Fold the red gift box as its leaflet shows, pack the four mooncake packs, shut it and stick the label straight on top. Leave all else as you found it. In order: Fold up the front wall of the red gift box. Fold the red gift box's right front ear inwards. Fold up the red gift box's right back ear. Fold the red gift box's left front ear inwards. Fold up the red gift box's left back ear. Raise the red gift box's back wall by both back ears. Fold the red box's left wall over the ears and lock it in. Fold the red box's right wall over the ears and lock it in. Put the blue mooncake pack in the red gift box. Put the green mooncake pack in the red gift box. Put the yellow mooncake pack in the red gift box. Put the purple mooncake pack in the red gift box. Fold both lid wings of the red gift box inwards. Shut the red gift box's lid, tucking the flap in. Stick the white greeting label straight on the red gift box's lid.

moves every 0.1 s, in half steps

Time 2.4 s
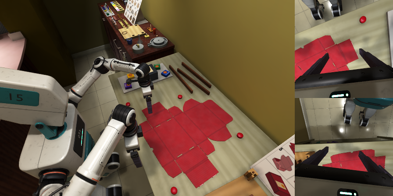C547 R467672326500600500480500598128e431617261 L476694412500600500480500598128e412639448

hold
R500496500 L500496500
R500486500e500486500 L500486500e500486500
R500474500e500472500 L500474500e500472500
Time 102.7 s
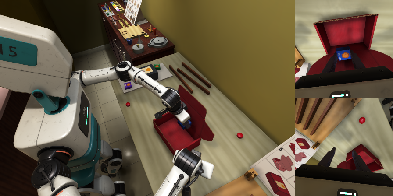C547 R531679311527592529413510548070e461631238 L527688367528594517450499587051e455627409

L524538473
L510514493
hold
hold
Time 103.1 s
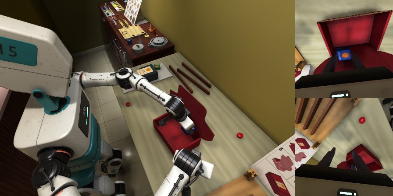C547 R531679311527592529413510548070e461631238 L530693363529594517451500587051e455630403

hold
hold
L500538500500502500500e498510505
L500578500e502532504
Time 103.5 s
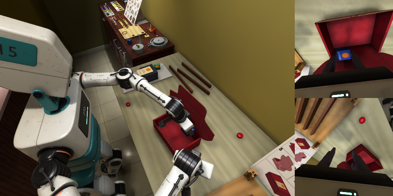C547 R531679311527592529413510548070e461631238 L530698363530594517452500588051e455631403

R500500500 L501594502
L500590500
L497566499
L499540498500500500513
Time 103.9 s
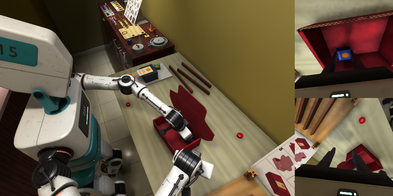C547 R531679311527592529413510548070e461632238 L530715363529594516452500587051e455640402

L500518500
hold
L501500502
L501496502
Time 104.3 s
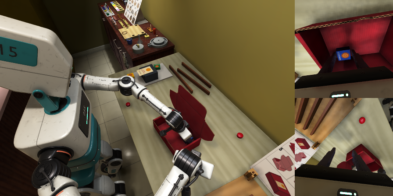C547 R531679311527592529413510548070e461632238 L530717363529594517452500587064e455642402

L500480500
L500458500
L499428498
L494406501e504446516
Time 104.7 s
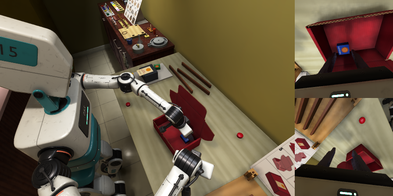C547 R531679311527592529413510548070e461632238 L530705363530594516452500588064e455637403

L484402513500498500500e501440531
L473410530502494499500
L456438553502490499500
L442464569502486499500
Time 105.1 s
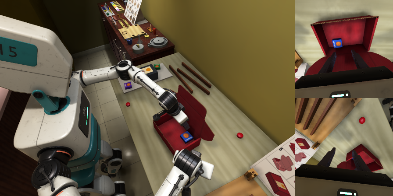C547 R531679311527592529413510548070e461631238 L523688372530593519447500585064e455626414

L435486582500482500500
L432498586501482502500e477492594
L431504587503482501500e472490587
L431506584503482501500e467496583
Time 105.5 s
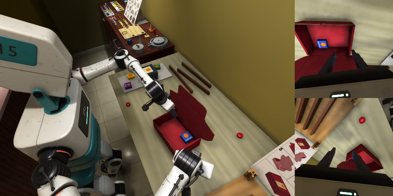C547 R531679311527592529413510548070e461631238 L510687388529593523438500578064e449624435

L432506586503482501500e462502581
L433504588501482502500e457500577
L443504594501482502500e452500575
L455504599503482501500e449500570
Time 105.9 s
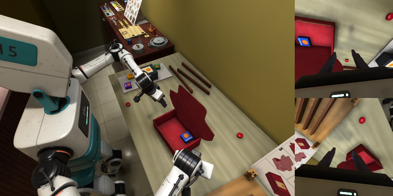C547 R531679311527592529413510548070e461631238 L495687409526593528427500569064e440624453

L471504604503482501500
L484502606503482501500
L491502607503482501500
L498502607503482501500
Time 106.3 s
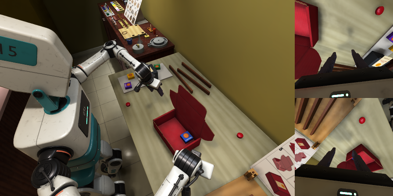C547 R531679311527592529413510548070e461631238 L492688432522592532419499558064e428625466

L501502608503482501500e455498535
L500502606502484499500
L502500606504484498500
L501502608504484498500
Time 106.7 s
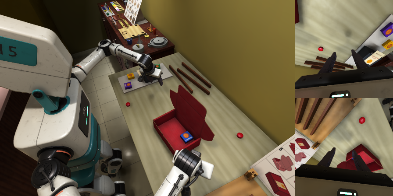C547 R531679311527592529413510548070e461631238 L492688456518591536412499548064e418626473

L503500607504484498500
L502500606502482499505
L500500606502482499500e477502512
L500502606504484498500e482500509
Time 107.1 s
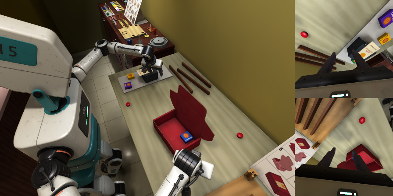C547 R531679311527592529413510548070e461631238 L492688480514591539407499536069e412627477

L502500606504484498500e488502507
L500500606504484498500e493502504
L500500606504484498500e498502501
L500500606504484498500e504504498
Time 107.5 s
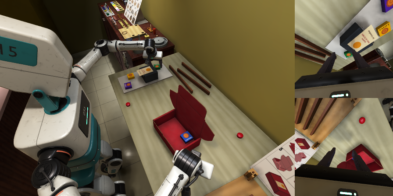C547 R531679311527592529413510548070e461631238 L492689500510590542403499525069e410628478

L502500606504484498500e512502493
L503502605504484498500e523502488
L503510603504484498500
L504522597504484498500
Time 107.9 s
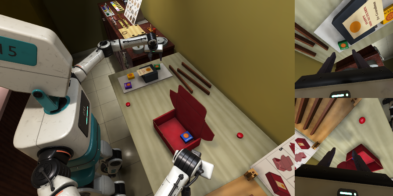C547 R531679311527592529413510548070e461631238 L492689523505590544401499513069e416629475

L508550575502488499500
L509570547502494499500
L507552521
hold
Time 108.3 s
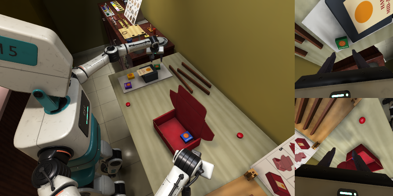C547 R531679311527592529413510548070e461631238 L493701535503589545400500507069e425635469

hold
hold
hold
hold
L502502499
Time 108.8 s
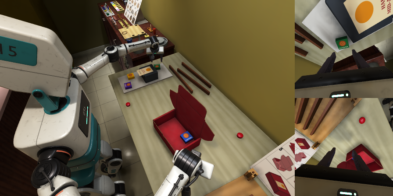C547 R531679311527592529413510548070e461631238 L493701535503589545400500507069e425635469

hold
hold
hold
L501536502
L501568502500500500497
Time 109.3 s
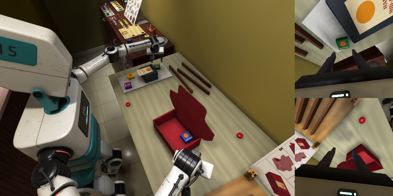C547 R531679311527592529413510548070e461631238 L493704535503589545400500507069e426637468

L501566502
L501540502
L500518500
L500506500502500499497
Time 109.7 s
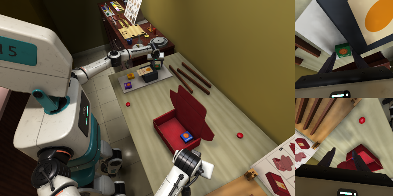C547 R531679311527592529413510548070e461631238 L493714535503589545400500507066e428642466

hold
L498500501500500500497
hold
L500500500500500500497
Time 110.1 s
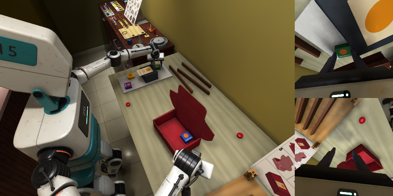C547 R531679311527592529413510548070e461631238 L493714535503589546400500507060e427642467

hold
L500500500500500500497
hold
L500500500500498500497
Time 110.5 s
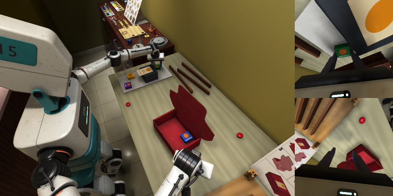C547 R531679311527592529413510548070e461631238 L493714535503589546400500507055e427642467

hold
L500496500
L500484500
L500466500
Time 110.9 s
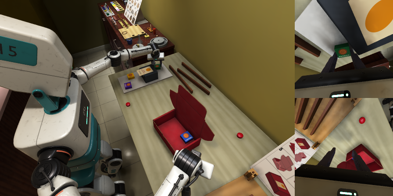C547 R531679311527592529413510548070e461631238 L493713535503589546400500506053e427641467

L499436498
L495410491500502500500
Re498500501 L495406469500506500500e456444532
L497420443498510501500
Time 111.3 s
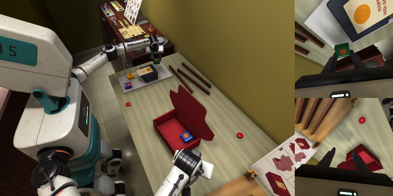C547 R531679311527592529413510548070e461631238 L493696532504589546400500509053e421632472

L497450418498514501500
L499478401500518500500
L503494394500520500500
L504498392498520501500e480490509
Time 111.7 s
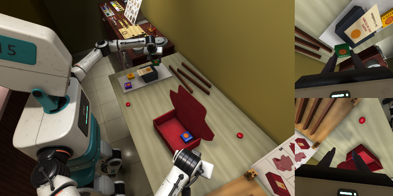C547 R531679311527592529413510548070e461631238 L493688512510589545402500521053e411629478

L504502392498520501500
L503502390498520501500
L503500390498518501500
L503502390498518501500
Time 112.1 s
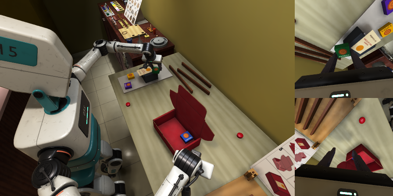C547 R531679311527592529413510548070e461632238 L493688489517589543406500535053e409628478

L505502391498520501500e514492492
L504502392498520501500
L503500390498520501500
L501500391498520501500
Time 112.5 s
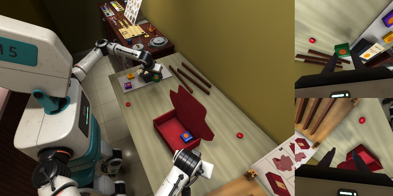C547 R531679311527592529413510548070e462632238 L494688468522589541412500547053e414627476

L502500393498520501500
L502500393498520501500e541490474
L506498392500520500500e545488469
L508498392500520500500e552492461
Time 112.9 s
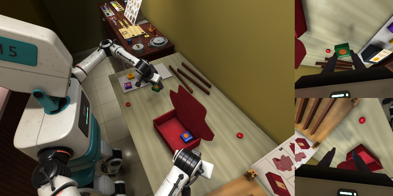C547 R531679311527592529413510548070e462632238 L494688445528589537420500560053e422625471

L513500393498520501500e553494456
L526498396498520501500
L541494401500520500500
L550494406500520500500
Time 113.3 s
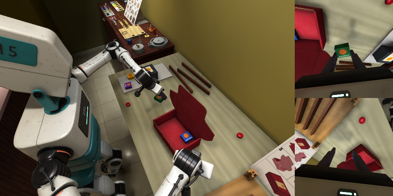C547 R531679311527592529413510548070e461632238 L500687419533589532431500573053e435624459

L557494406498520501500
L559494407498522501500e547492430
L559496410499522498500
L558500413499520498500
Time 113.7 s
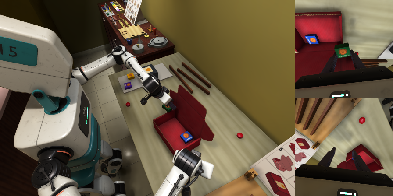C547 R531679311527592529413510548070e462632238 L513686399537589526443499582053e446623443

L554524426499516498500
L545544444499514498500
L528534472
L510512493
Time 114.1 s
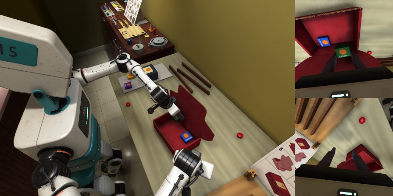C547 R531679311527592529413510548070e461632238 L522693386539589522452500587053e451628432

hold
hold
hold
hold
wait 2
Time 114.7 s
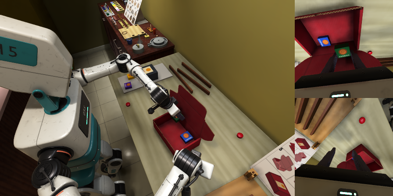C547 R531679311527592529413510548070e461632238 L522693386540589522452500588053e451628432

L498500501
hold
hold
hold
L501538502500500500496
